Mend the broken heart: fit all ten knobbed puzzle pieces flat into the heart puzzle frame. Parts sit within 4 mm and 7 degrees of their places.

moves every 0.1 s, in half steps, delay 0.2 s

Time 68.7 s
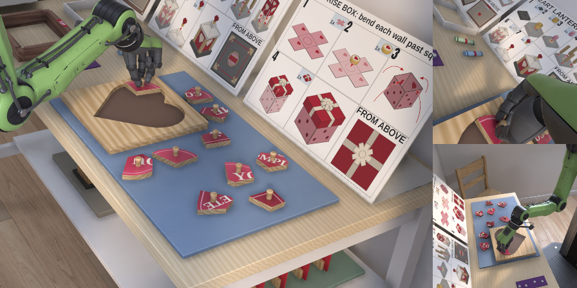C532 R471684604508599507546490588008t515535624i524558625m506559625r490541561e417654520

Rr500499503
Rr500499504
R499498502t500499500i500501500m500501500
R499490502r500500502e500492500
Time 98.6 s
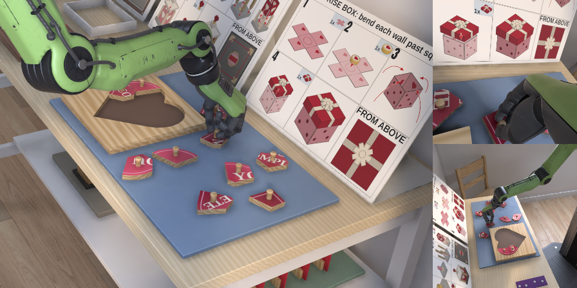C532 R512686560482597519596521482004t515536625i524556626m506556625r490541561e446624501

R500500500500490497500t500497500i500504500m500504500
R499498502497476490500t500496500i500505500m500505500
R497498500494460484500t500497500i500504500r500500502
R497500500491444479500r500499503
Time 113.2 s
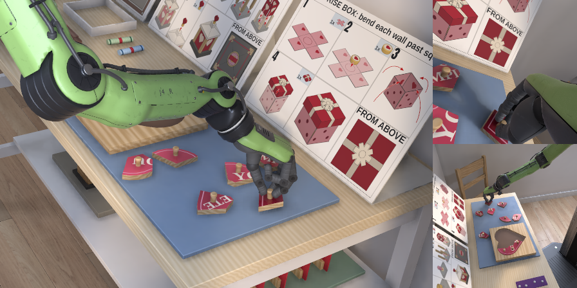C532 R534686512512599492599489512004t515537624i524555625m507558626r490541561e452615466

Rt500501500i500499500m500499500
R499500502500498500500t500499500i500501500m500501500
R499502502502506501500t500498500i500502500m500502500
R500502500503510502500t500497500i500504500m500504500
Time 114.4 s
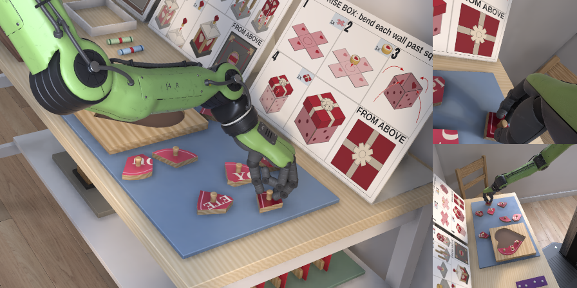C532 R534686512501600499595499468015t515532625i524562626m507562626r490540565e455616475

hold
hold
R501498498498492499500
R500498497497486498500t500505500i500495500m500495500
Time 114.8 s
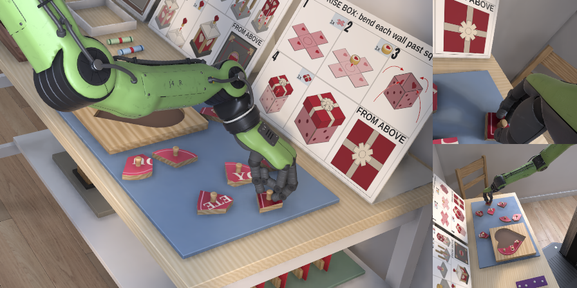C532 R534686512500600500593500464015t515532625i524562626m507562626r490540566e455616476

Ri500494500m500494500
Rt500505500i500494500m500493500
Rt500505500i500494500m500493500
Rt500503499i499498499m500498499
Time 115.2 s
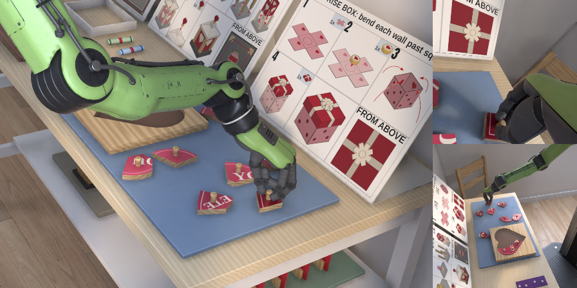C532 R534686511501600499595498469006t515536625i524557626m507557626r490540566e455616474

Rt500505498i499498499m499498498r500500498
Rr500500497
R500500500502506501500i499498499r500500497
R500500500503514502500r500500497
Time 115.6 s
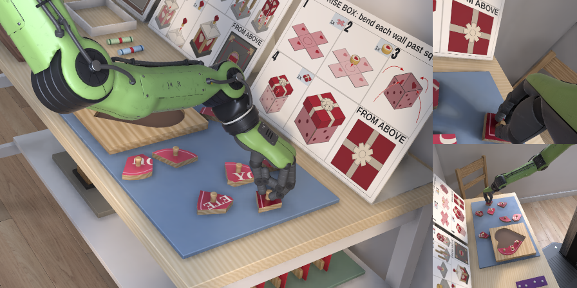C532 R534686511501600499595499469004t515537624i524556626m506556626r490540564e455616474

hold
hold
hold
R500480500500514500500
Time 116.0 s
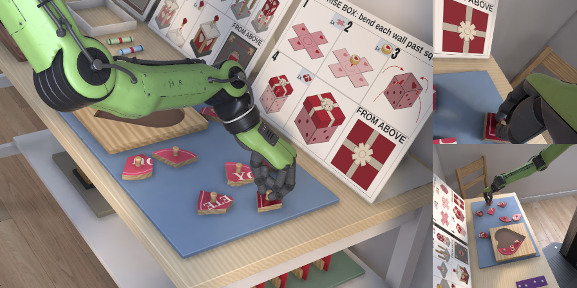C532 R534686511500600500593500463004t515537624i524556626m506556626r490540561e455616476

R498460503500524500500
R483444517500518500500
R464446531499504502500
R444462544499476502500
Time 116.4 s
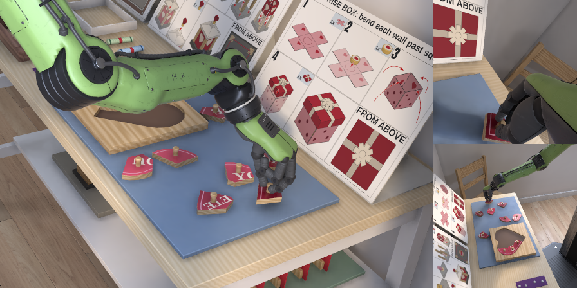C532 R533679513500600500588500453004t515537624i524556626m506556626r490540561e456615475

R432486555499450502500
R422500562499438502500
R418502567500436500500
R412502573500436500500
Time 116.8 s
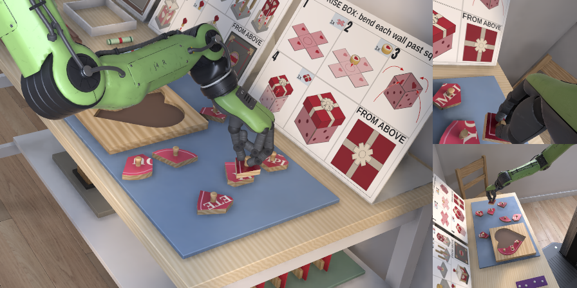C532 R520674523500600499598500480004t515537624i524556626m506556626r490540561e449618470

R406502578500436500500
R401500582500438500500
R400500583500442500500
R398502585500446500500
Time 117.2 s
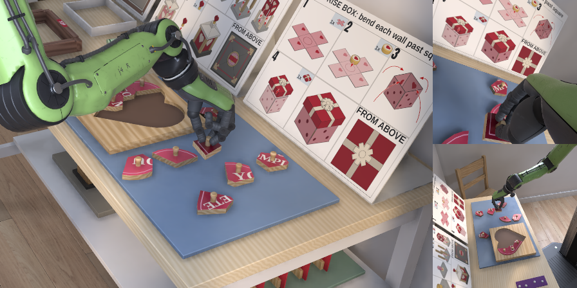C532 R499674540501600499595500531004t515537624i524556626m506556626r490540561e438623469

R400502583500450500500
R403502578500454500500
R410500571500460500500
R423500563500466500500
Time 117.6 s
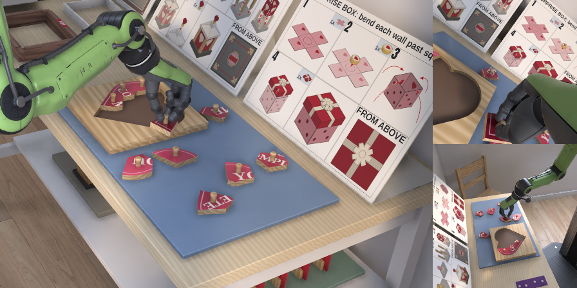C532 R479674556501600499579500562004t515537624i524556626m506556626r490540561e423629477

R436500553500472500500
R451500541500478500500
R464500531500484500500
R480500518
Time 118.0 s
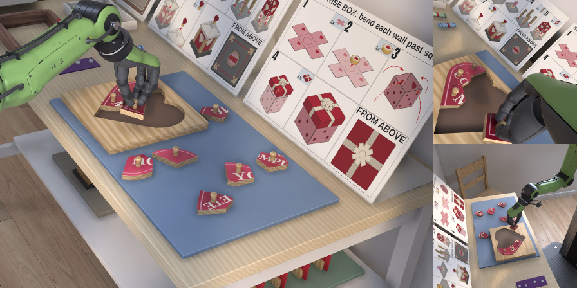C532 R468674565502600499567500575004t515537624i524556626m506556626r490540561e412632486

hold
hold
hold
R483500510500494500500
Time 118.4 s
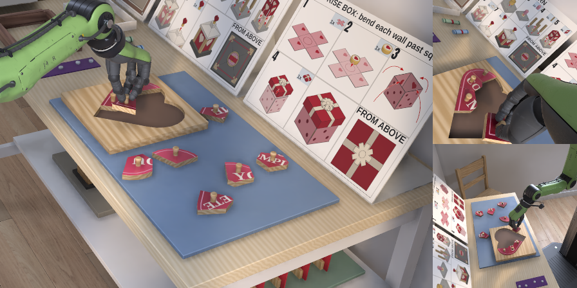C532 R466674568502600499564500577004t515537624i524556626m506556626r490540561e410633488

R468502521500486500500
R459510527500482500500
R463520525500484500500
R474528516499490502500
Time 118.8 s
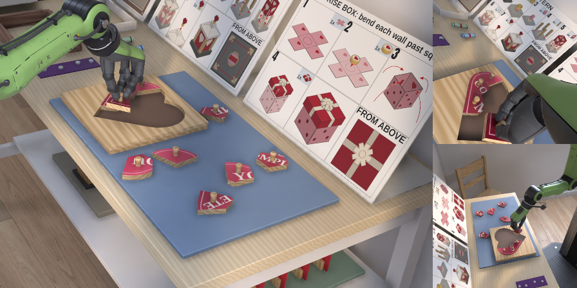C532 R459675572502600499556500583004t515537624i524556626m506556626r490540561e405633491

R487532508500494500500
R496528502500498500500
R499520502
R500512500
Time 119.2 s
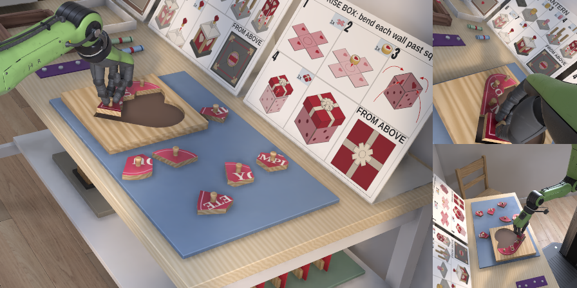C532 R457681573502600498553500585004t515537624i524556626m506556626r490540561e402633493

R499510502
R496508499
R494504501500498500500
R493502500
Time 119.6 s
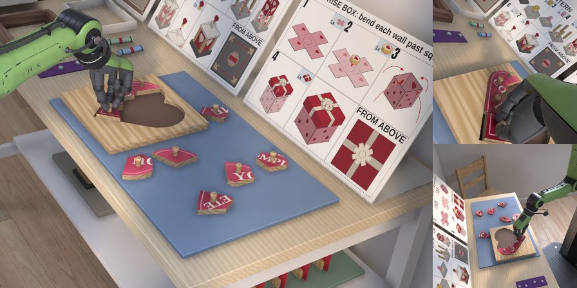C532 R457683573502600498553500584004t515537624i524556626m506556626r490540561e402633493

R493500500
R496500499t499504499i500497499m500499500r500501499
R498502499
hold
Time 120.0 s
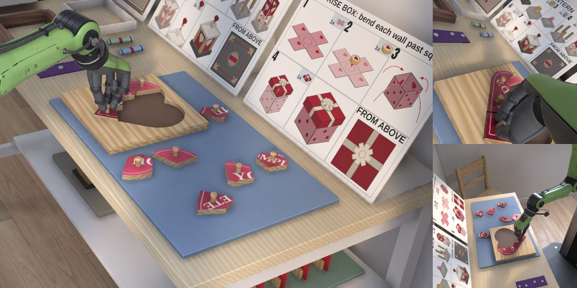C532 R455683573502600499553500585004t514537624i524556626m506556626r490541561e401633493

R500502500
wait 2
R500500500t500502499i500499499
Rt500501500i500501500m500501500
R500498500t500499500i500502500m500502500
Rt500497500i500503500m500503500
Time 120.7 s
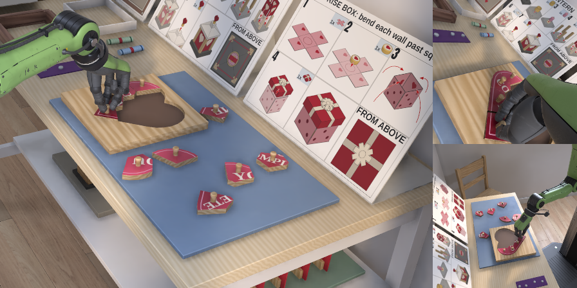C532 R455684573502600498553500585005t514536625i524556625m506557626r490541560e401633493

Rt500496500i500504500m500504500
Rt500493500i500507500m500507500r500500501
Rt501495500r500499503
Rm500503499r500499504
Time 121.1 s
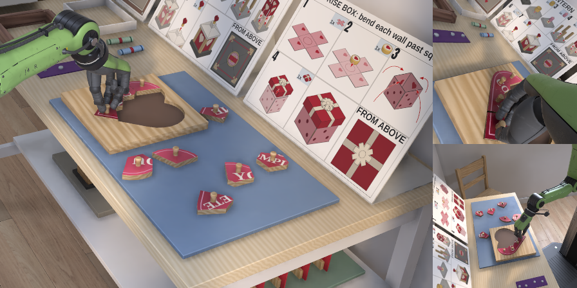C532 R455683573502600498553500585014t514532625i524561625m506562626r490541560e401633493

Rr500499504
Ri499500500
hold
hold
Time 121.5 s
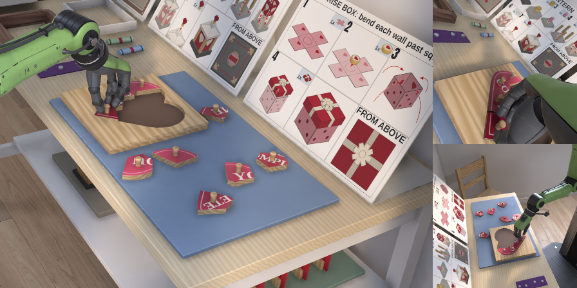C532 R455683573502600498553500585020t515529624i523564625m506565625r490540565e401633493

R500490500
R501472498
R518464488500506500500r500500501
R545468468500518500500
R573476449500530500500
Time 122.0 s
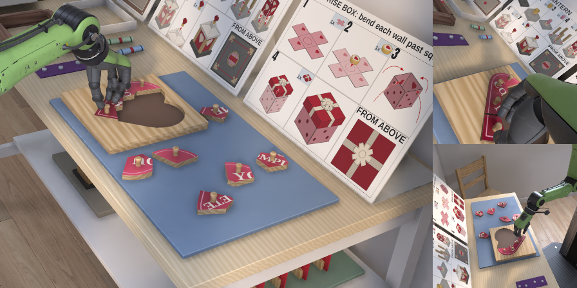C532 R458678571502600498555500583020t515529624i523564625m506565625r490540566e402633492

R589484436502538501500
R598486430502544501500
R600488428502546501500
R601488430500548500500
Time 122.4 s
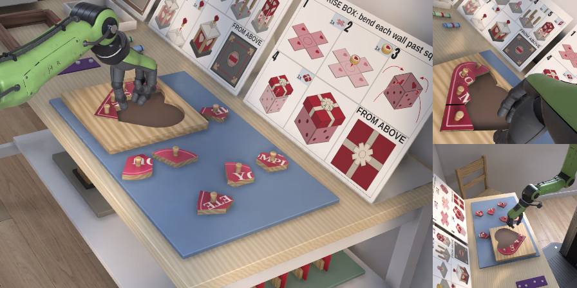C532 R474675560501600499574500568020t515529624i523564625m506565625r490540566e416631482

R601488430500548500500
R602488428500552500500
R602488428500556500500
R597488432500556500500
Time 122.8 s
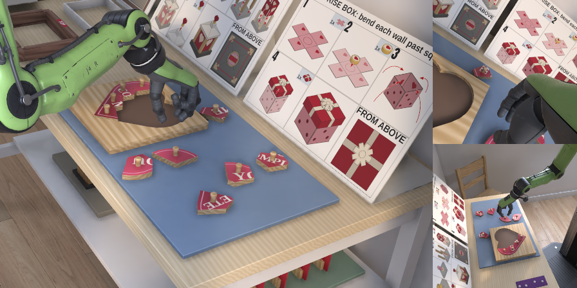C532 R497673544500600499594500533020t515529624i523564625m506565625r490540566e433626473

R587488439500552500500
R574490447500548500500
R560490457500542500500
R547492465500532500500
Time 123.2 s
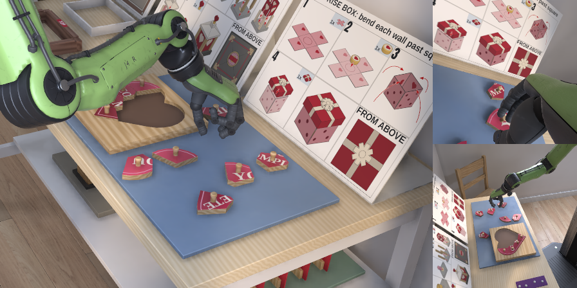C532 R514671532499600500600501496020t515529624i523564625m506565625r490540566e445620471

R535494475500524500500
R522496483500516500500
hold
R501498496
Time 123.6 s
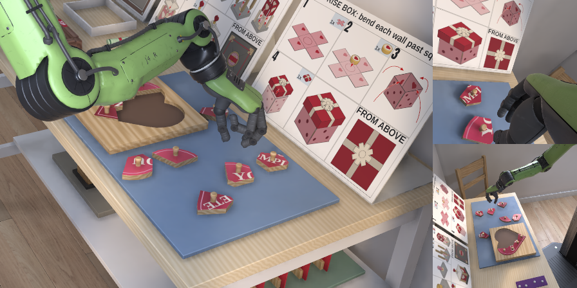C532 R520670528500600500598500481020t515529624i523564625m506565625r490540566e450618473

hold
hold
R500506503497486498500
R501512506493470495500
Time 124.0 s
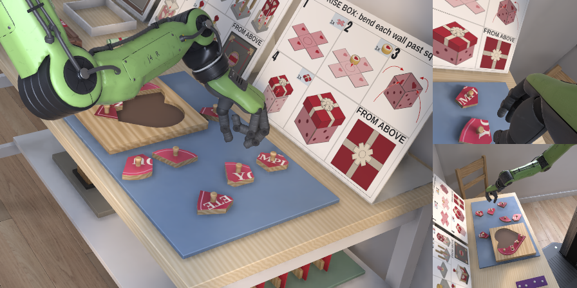C532 R520670528500600500598500480020t515529624i523564625m506565625r490540566e450618473

R501518506491452491500
R500522507488438486500
R499528509483428483500
R499530512481424479500
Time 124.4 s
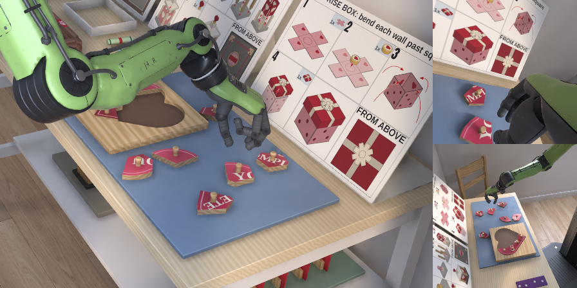C532 R520673529507600494599494512020t515529624i523564625m506565625r490540566e448618469

R497532510482428477500
R497534508482438477500
R497536505482450480500
R495536504485460482500t500503500i500498500m500497500
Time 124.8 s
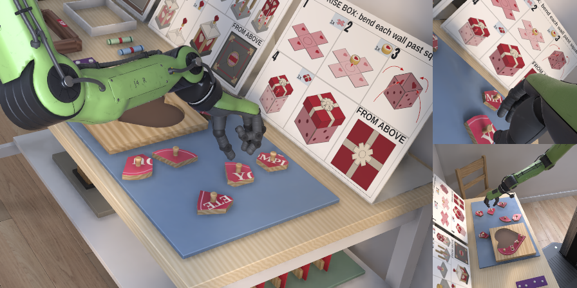C532 R521680530527596488579485560020t515529624i523564625m506565625r490540566e445618465

R496530502489470487500t500505499i500499500m500499500r500501499
R499522502493480490500t500502500i500498500m500498500r500501500
R499512502t500503499r500500499
Rt500499500i500501500m501500500r500499500
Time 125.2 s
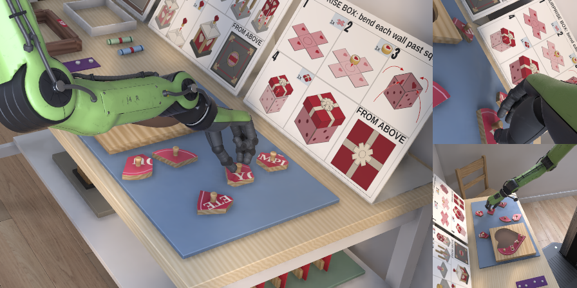C532 R521686531540591488560484578015t515532624i523562625m506563625r490541566e442620466

R500500500500500500500t500503499i500499499m500499499r500500499
Rt500499500i501500500m500499500r500500501
Rt500502501i500497501m500497501
Rt500502501m500497501
Rt500503500i500495500m500495500
Rt500505500i500494500m500494500
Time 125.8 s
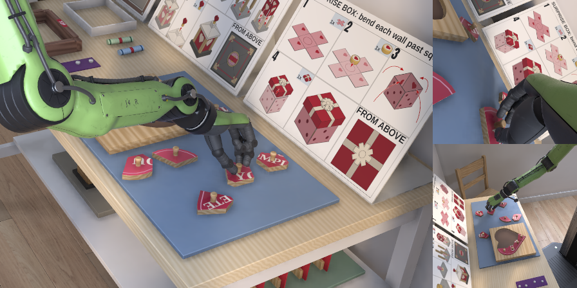C532 R521687531540591488560484579012t515534624i524561626m506560626r490540566e442620466

Ri500494500m500495500
Rt500501499i500498499m500499499
R500500500502502501500t500504498i499498498m500499498r500500498
R500500500506514509500r500500497
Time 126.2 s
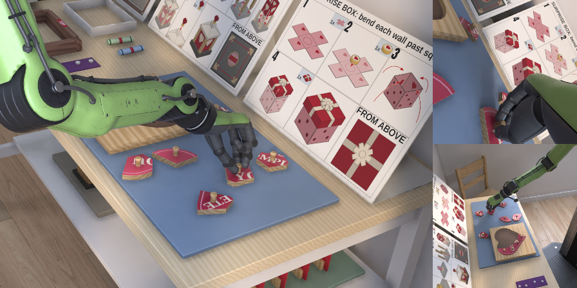C532 R521686531540591488560484578005t515535625i524556626m506556626r490540566e442620466

R503498500510530517500r500500497
R504496501517548524500t501504499r500500497
R504496501522562528500
R507496500524570529500
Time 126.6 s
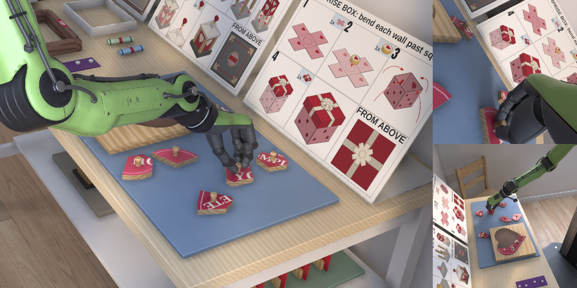C532 R521686531530594488572486568005t515536624i524557625m506556625r490540563e443620468

R507498497524576529500r500501499
R507498497523578526500
R504498498521580522500
R504498498517580522500
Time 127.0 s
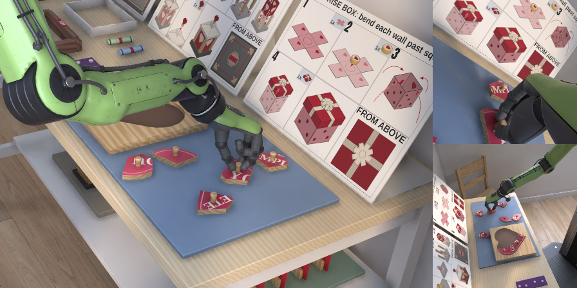C532 R521686531505600496598496521005t515536624i524557625m506556625r490541561e446621475

R504498498513582519500
R505498496510582517500
R504498498506584516500
R501498498502580514500
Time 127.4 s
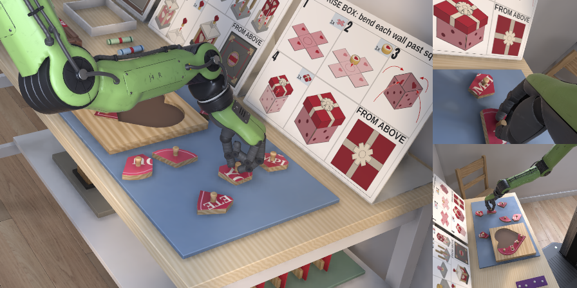C532 R521686531492599510592511464005t515536624i524557625m506556625r490541561e450621485

R501498498501576513500
R501500498499566509500
R501498498497556508500
R500498497497544505500
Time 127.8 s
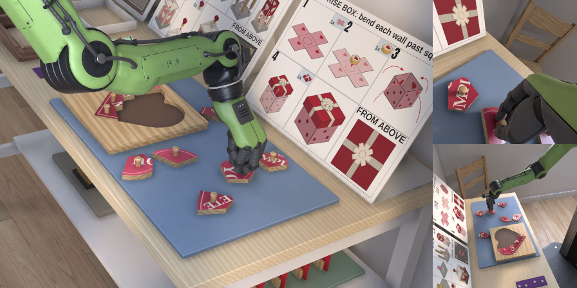C532 R522686531490598517557520420005t515536624i524557625m506556625r490541561e456619498

R500498497498532503500t500503499i500498500
R498500499499516502500t500501500i500499500m500499500
Rt500499500i500501500m500501500
R498500499500496500500t500498500i500502500m500502500
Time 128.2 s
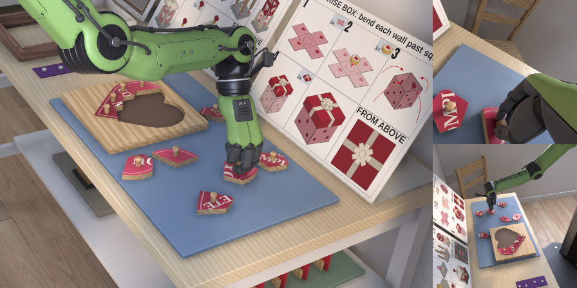C532 R522686531492598518531520407005t515536624i524557626m506556625r490541561e459616504

R501498498501488498500t500497500i500504500m500504500
R501498498502472497500
R500500500503450495500m500503500r500500502
R498500499504424491500i500501500r500499503
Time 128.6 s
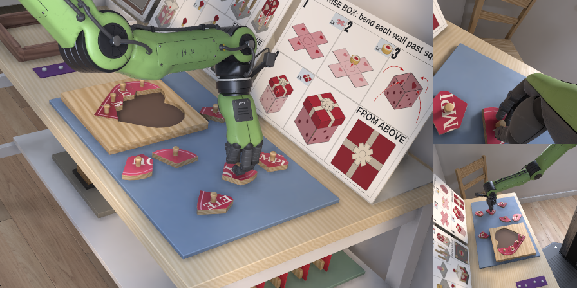C532 R522686531491598518536520409011t515533624i524560626m506559625r490541561e458617501

R498500499500404486500r500499504
R497500500495394482500
R497502505492396480500
R497502505488406479500r500500501
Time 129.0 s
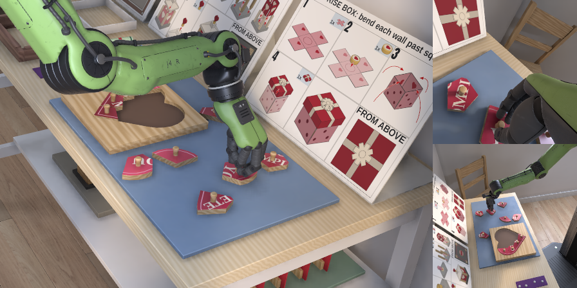C532 R522686531490599513581516444014t515532624i524561626m506561625r490540565e451621486

R495502507485418480500t500499500
R497500505485432482500
R496500502489448485500
R497502500494470491500
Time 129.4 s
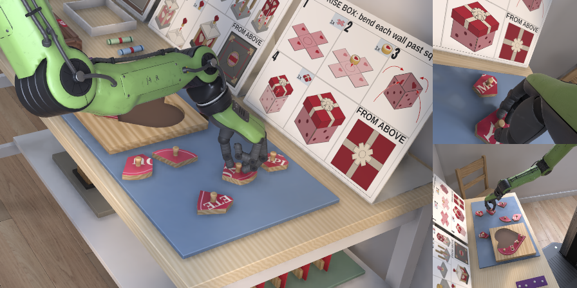C532 R521686531500600499600500505014t515532624i524561626m506561625r490540566e447621476

R497502500
hold
hold
R500500500505520506500
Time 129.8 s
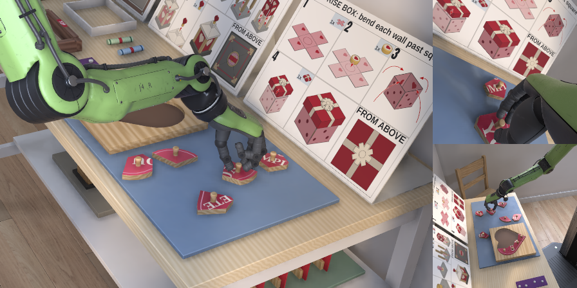C532 R521686531506600495597495523015t515532624i524561626m506561625r490540566e446621474

R502500501509538511500
R503500502511542513500
R502500501507536510500t500504500i500495500m500497501
R500498500505522506500t500505500m500496501
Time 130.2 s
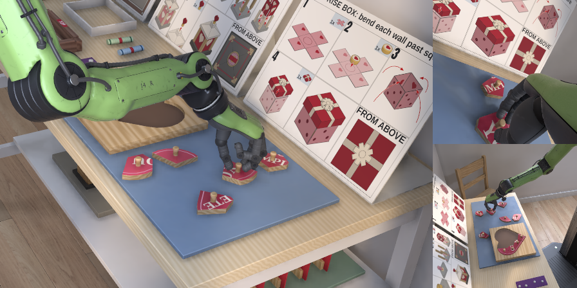C532 R521686531499600500600501503015t515532624i524561626m506561625r490540566e447621477

Rt500505500i500494500m500495500
Rt500505500i500494500m500494500
R501500498t500500499m500499500
Rt500505498i499498498m500498498r500500499
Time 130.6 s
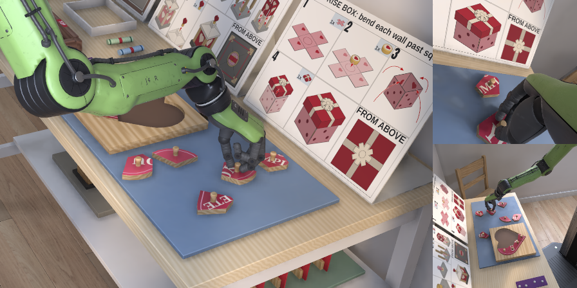C532 R521686531497600503600504493006t515535625i524556626m506557626r490540566e448621479

Rr500500497
R500500500498492499500t501507499i499499499m500497499
R497498500498484496500r500500497
R497498500496482495500t501505499i499497500r500501498
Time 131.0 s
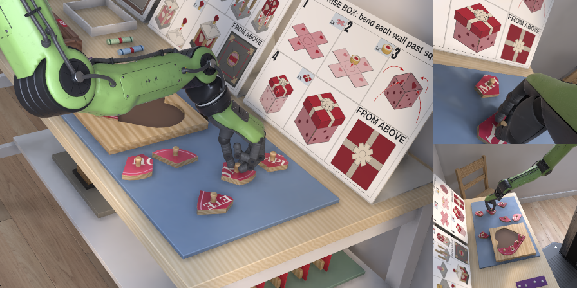C532 R521686531497600503600503493005t515536624i524555625m506556625r490540564e448621478

R498500499496486495500t500504499m500498499
Rt500501499i500499499m500499499r500500501
R499502502500500500500t500499500i500501500m500501500
R499500502500500500500t500498500i500503500m500502500
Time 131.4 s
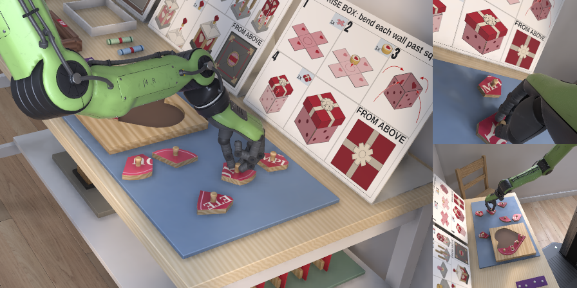C532 R521686531500600500600500505004t515536625i524555626m506556626r490541562e447621476

Rt500502499i499498499m500498499r500500503
Rt500506499i499496499m500496499r500500501
Rr500500499
Rr500500497
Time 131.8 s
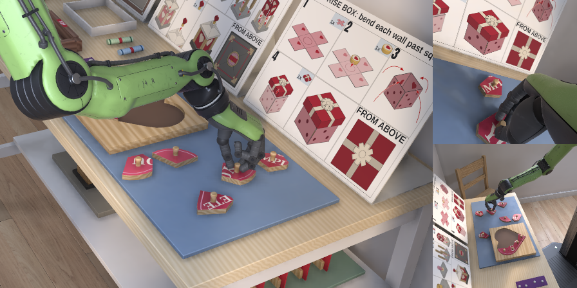C532 R521686531500600500600500505006t515535624i524556625m507557625r490540564e447621476

hold
Rt500505498r500501498
hold
R500498500
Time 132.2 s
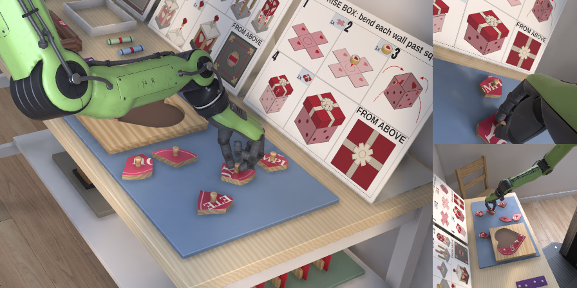C532 R521686531500600500600500505005t515536625i524555626m507556626r490541561e447621476

R500478500500506500500
R497456505500510500500
R484446526500500500500
R467448550499486502500
R449466576497466500500
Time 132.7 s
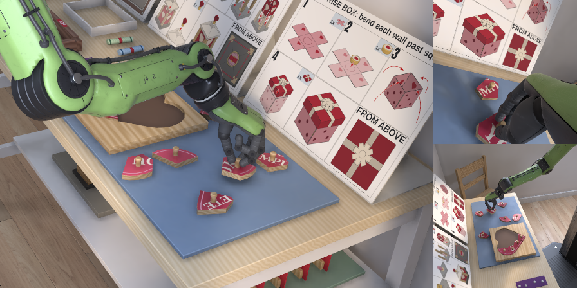C532 R521680532500600500600500501005t515536624i524555626m507556626r490541561e447621475

R436486594497452500500
R431498601500448500500
R430500602500450500500
R428500601500454500500
